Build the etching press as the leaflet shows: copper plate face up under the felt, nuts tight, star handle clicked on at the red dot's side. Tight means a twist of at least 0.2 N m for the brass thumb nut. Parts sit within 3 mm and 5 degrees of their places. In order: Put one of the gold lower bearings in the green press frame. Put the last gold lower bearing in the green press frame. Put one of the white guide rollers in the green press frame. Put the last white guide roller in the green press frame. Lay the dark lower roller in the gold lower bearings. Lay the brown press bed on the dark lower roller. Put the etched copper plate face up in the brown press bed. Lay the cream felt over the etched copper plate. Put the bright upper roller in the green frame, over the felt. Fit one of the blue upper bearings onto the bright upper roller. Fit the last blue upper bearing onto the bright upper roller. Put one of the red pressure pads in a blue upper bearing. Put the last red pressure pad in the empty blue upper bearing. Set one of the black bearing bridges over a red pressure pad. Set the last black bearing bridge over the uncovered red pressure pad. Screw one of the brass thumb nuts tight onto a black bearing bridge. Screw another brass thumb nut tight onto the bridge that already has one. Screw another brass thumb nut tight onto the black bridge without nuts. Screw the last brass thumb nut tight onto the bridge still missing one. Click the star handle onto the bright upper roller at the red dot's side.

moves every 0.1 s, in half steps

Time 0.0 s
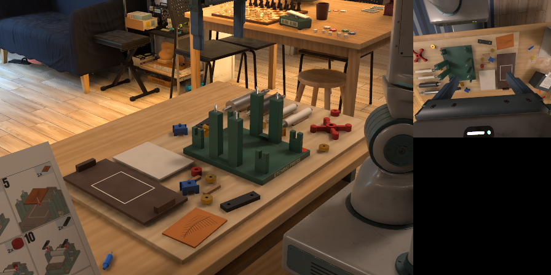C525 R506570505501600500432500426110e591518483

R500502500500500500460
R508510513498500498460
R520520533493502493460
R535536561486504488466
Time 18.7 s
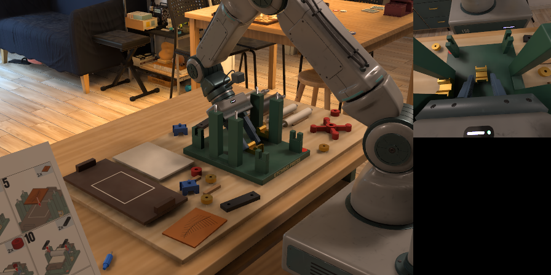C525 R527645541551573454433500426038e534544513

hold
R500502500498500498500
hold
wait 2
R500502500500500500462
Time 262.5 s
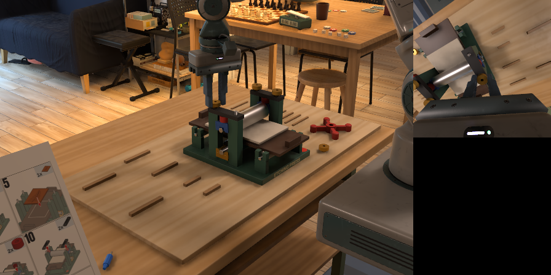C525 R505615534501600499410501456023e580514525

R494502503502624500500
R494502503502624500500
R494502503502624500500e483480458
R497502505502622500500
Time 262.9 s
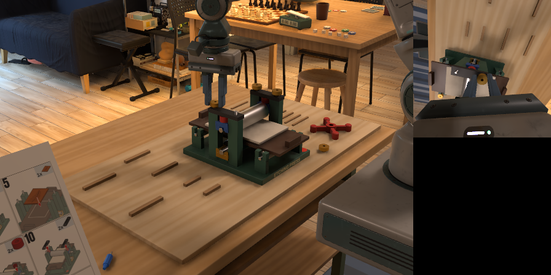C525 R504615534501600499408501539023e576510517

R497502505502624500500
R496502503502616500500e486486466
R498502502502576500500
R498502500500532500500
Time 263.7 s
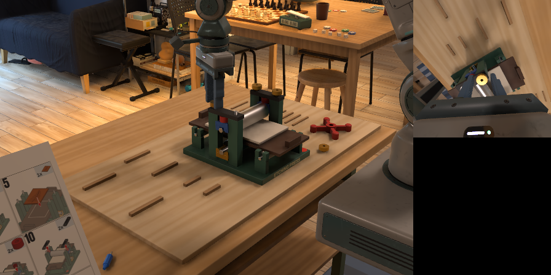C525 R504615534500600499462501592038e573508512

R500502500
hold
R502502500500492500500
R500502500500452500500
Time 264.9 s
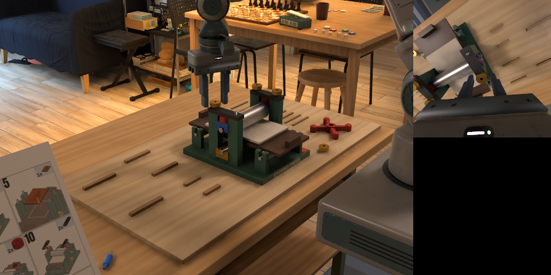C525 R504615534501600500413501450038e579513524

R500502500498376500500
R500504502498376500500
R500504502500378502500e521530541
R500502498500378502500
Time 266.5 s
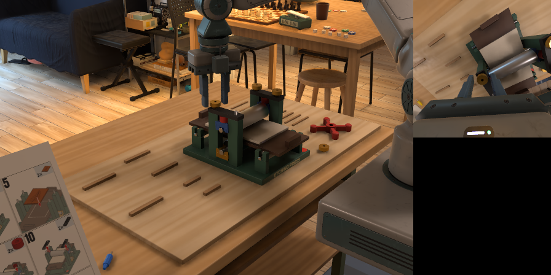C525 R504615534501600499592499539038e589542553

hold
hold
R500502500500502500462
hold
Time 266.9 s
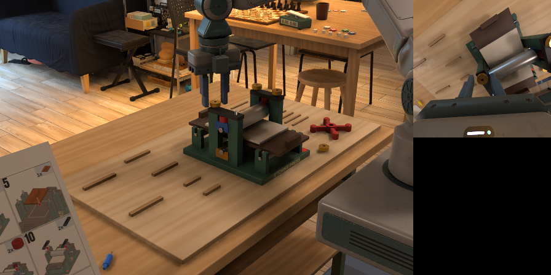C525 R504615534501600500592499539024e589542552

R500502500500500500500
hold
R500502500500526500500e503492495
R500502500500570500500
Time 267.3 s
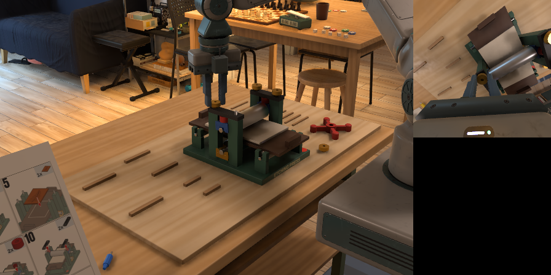C525 R504615534501600500596499528023e589542552

R500502500500608500500e498458476
R498502498500622500500
R498502498500624500500e494450466
R498502498500622500500
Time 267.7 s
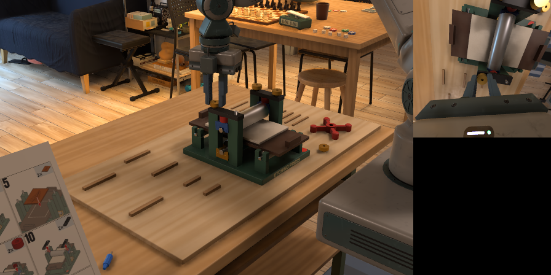C525 R505615534500600499585499448023e588533547

R496502499500622498500e489454461
R496502499500624498500
R496502501500624498500e487456458
R494502501502624500500
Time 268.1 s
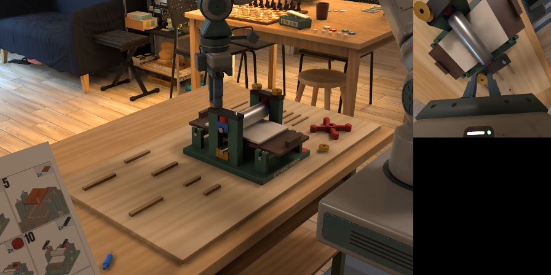C525 R505615534501600499517499401023e586525539

R494502501502622500500e484460456
R494502501502624500500
R494502501500624500500
R494502501502624500500e482466454
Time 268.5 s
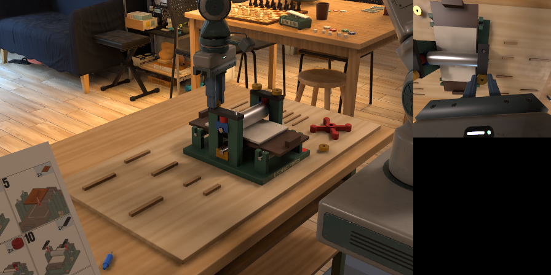C525 R505615534501600499445500417023e582517530

R494502501502622500500
R494502503502622500500
R494502503502624500500e482472454
R494502503502624500500
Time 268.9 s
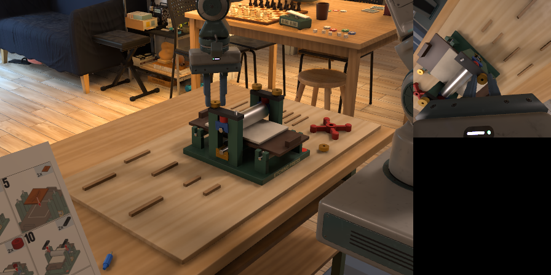C525 R505615534501600499400501498023e578512522

R494502503502624500500
R496502503502624500500e483482460
R496502503502624500500
R496502503502622500500
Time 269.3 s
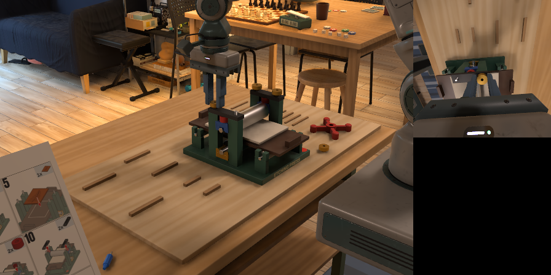C525 R504615534501600499433501574023e574509515

R496502501502598500500
R498502500500552500500
R498502500500516500500
hold
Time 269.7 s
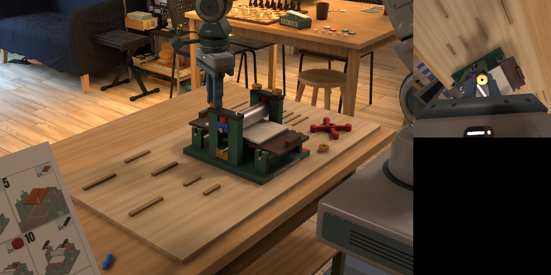C525 R504615534501600499462501592023e572507511

hold
R498502500500498500515
hold
hold
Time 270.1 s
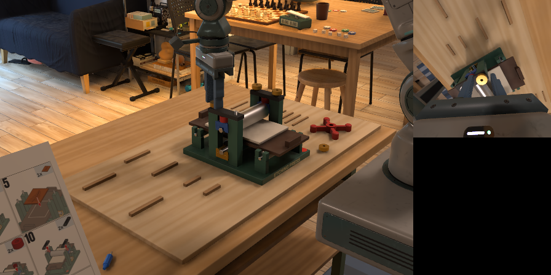C525 R504615534501600499461501592038e572507511

hold
R500502500500492500500
R500502500500452500500e513502514
R500502500500408500500
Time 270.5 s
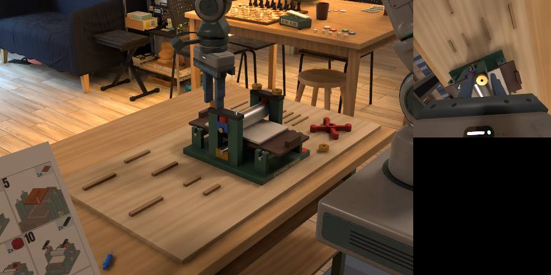C525 R504615534501600499451501587038e573508512

R502504502500382500500
R500504502500378500500e522512533
R500502500500378500500
R500502502500378500500e525516538
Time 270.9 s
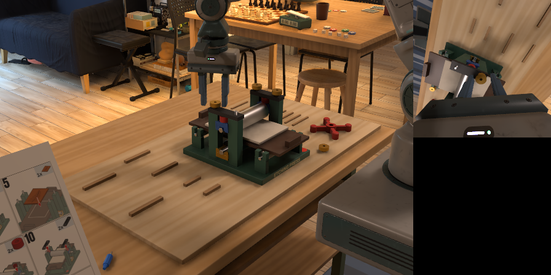C525 R504615534501600500401501512038e576511519

R500502500500376500500
R500504500498376500500
R500502500498376500500e525522538
R502502500500378500500
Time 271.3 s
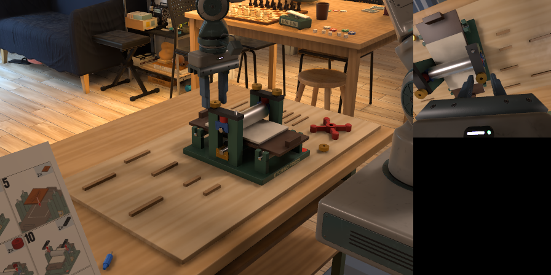C525 R504615534501600499419500441038e580515527

R502502500500378502500e524528543
R500502500500376500500
R500504502500376500500
R500504500500378500500e519536541
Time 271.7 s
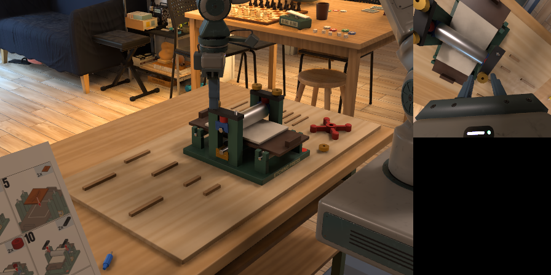C525 R504615535501600500492500400038e584521536

R502502498500378500500
R500502500500378500500
R500502502500376500500e515542538
R500502500498376500500
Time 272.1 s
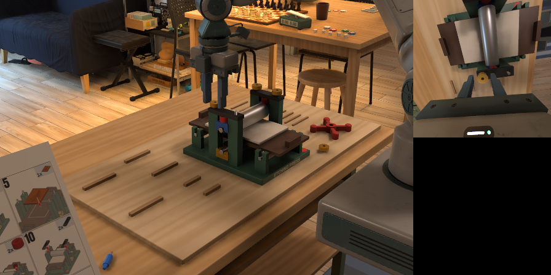C525 R504615534501600500570499429038e587530544

R500504502498378500500
R500504500500378500500e509544531
R500502498500376502500
R502502500500384502500
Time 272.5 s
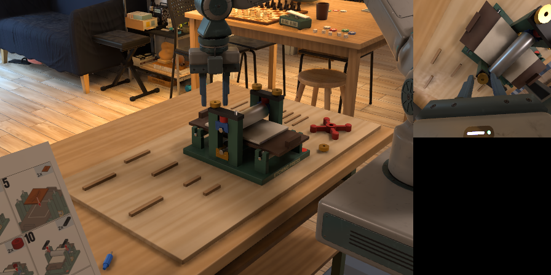C525 R504615534501600499599499517038e589539551

R502502500500424500500e505524515
R500504498500468500500
hold
hold
hold
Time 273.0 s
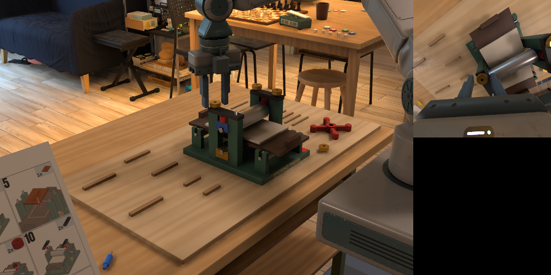C525 R504615534501600499592500539038e589543553

R498502500500500500462
hold
R500502500
hold
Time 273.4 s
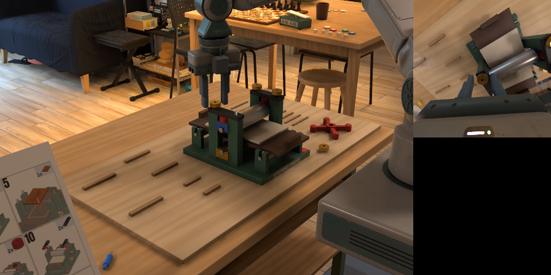C525 R504615534501600499592499539027e589543553

hold
hold
R500502500500526500500
R500502500500570500500
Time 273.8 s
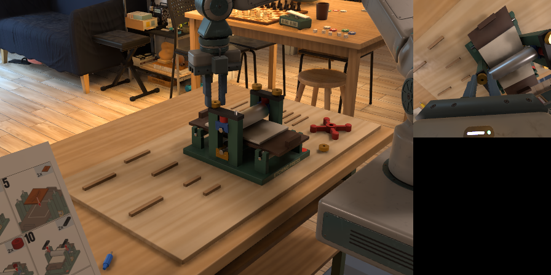C525 R504615534501600499596499528023e589543553

R500502500500604500500e498456474
R498502500500618500500
R498502498500620500500e494454466
R498502498500620498500
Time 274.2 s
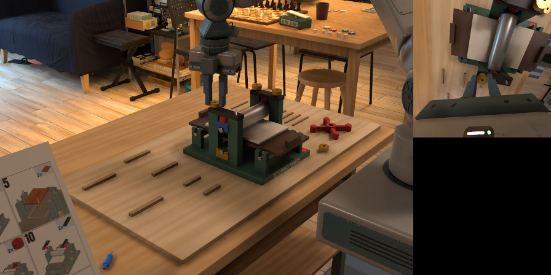C525 R504615534500600499591499459023e588534547

R496502499500620498500e490454463
R496502501500620498500
R496502501500620500500e487456460
R496500501502620500500
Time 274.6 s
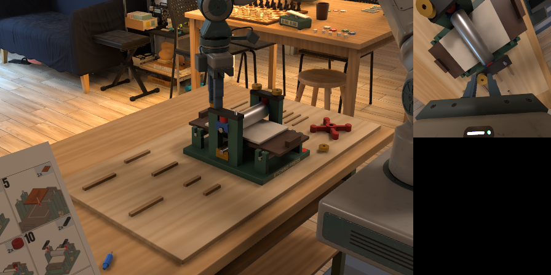C525 R505615534501600499522499402023e586525540

R494500501502620500500e485460458
R494502501500620500500
R494502501500620500500
R494502501500620500500e482464452
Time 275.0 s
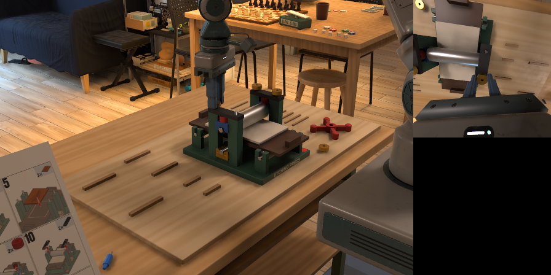C525 R505615534501600499442500418023e583518532

R494502501502620500500
R494502503502620500500e484472456
R494502503502620500500
R494502503502620500500
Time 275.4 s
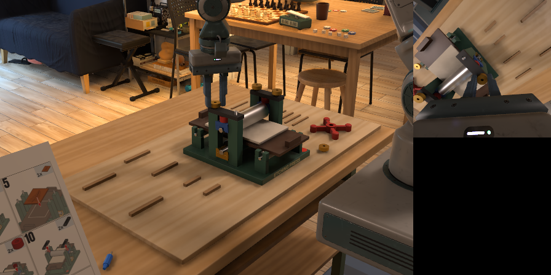C525 R505615534501600499401501488023e579513524

R494502503502620500500e483478460
R496502503502620500500
R496502503500618500500
R496502503500618500500
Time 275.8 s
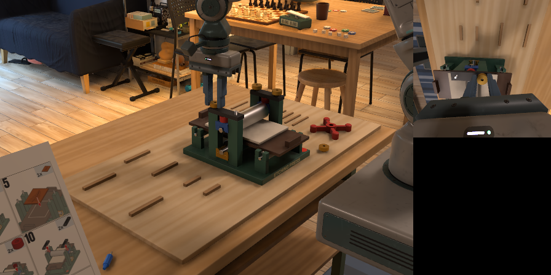C525 R504615534501600499418501557023e575509516

R496502503500620498500e484486466
R496502501500620498500
R498502500502596500500
R498502500502554500500
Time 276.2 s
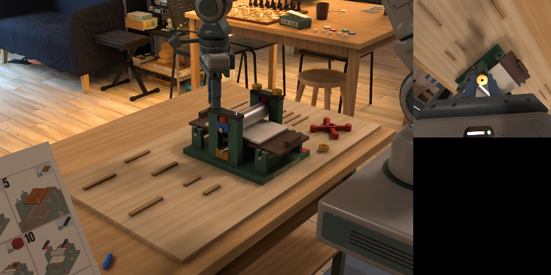C525 R504615534501600499480501598024e571507510

hold
hold
hold
R500502500500502500510
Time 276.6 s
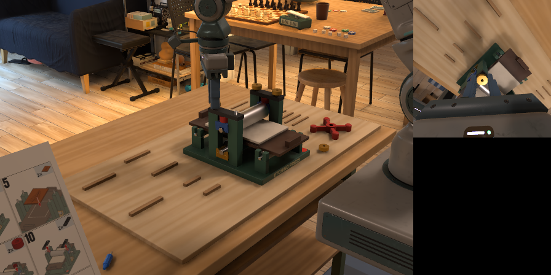C525 R504615534501600500487500599024e571507509

hold
hold
hold
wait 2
R502478500
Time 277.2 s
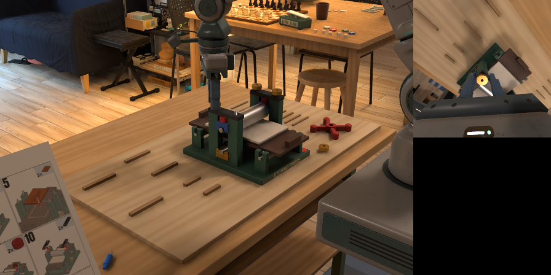C525 R504615534501600500488500599034e571507509

R508458501500494500503e528484487
R538456508500468500500
R571476514500440500500
R596494518498420500500
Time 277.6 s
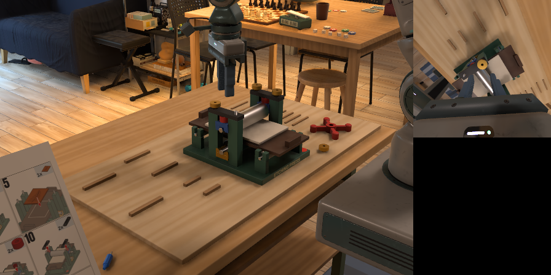C525 R511608536501600500468500595037e579503507

R602504517498414500500
R603510519500414500500
R603512519500414500500
R603512519500412500500e560482473
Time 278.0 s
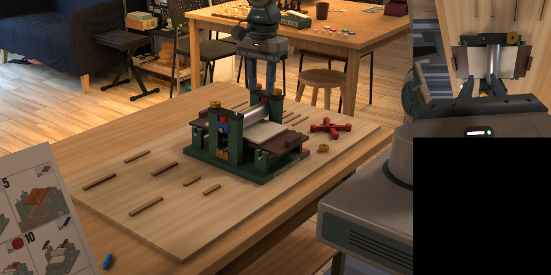C525 R534609540500600500416500555037e591499503

R603512519500412500500e556484472
R605512521500412500500e549484469
R603512519500412500500e541486469
R603518519502412500500e538490473
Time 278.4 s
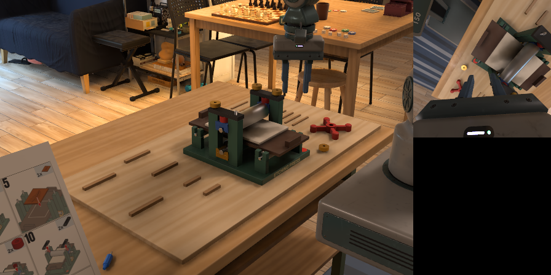C525 R555611543500600499400499497037e601496498

R600528517502416500500
R590544517500426500500
R576560515500438498500
R549576512500460498500
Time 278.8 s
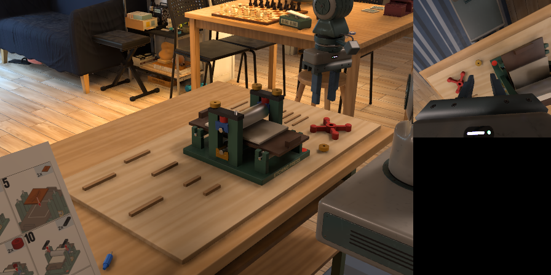C525 R572620547500600499413499451037e608497501

R525588506502480498500
R506594501502492500500
R500592500
R500574500500500500500
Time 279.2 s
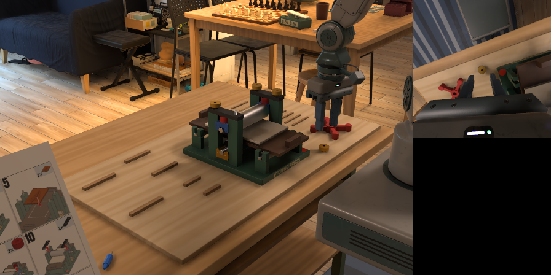C525 R573636547499600499416499445037e608504516

R502552498
R500526500
R500510500
hold
hold
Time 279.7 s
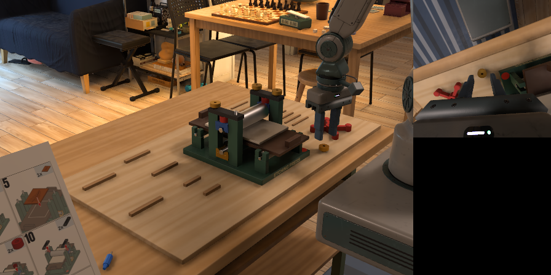C525 R573643547500600499416499446037e605507522

R500520500
R498536502502500500500
R496544503e482518523
R498536500
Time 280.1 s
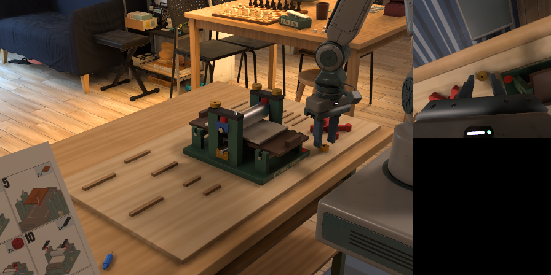C525 R573648547500600500416500446037e602510526

R500526500
R500520500
hold
hold
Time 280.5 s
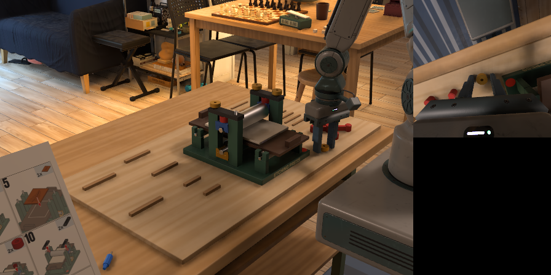C525 R573651547500600500416500446037e599512528

hold
hold
hold
R500504500500500500463
hold
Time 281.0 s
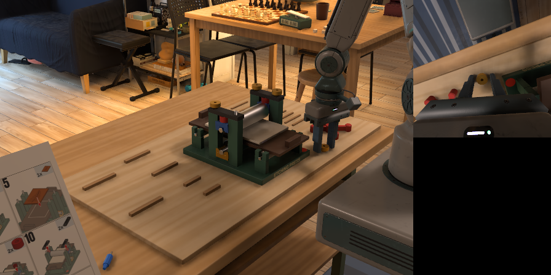C525 R573651547500600500416500446025e599512528

hold
hold
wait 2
R500478498
R497452496500496500500
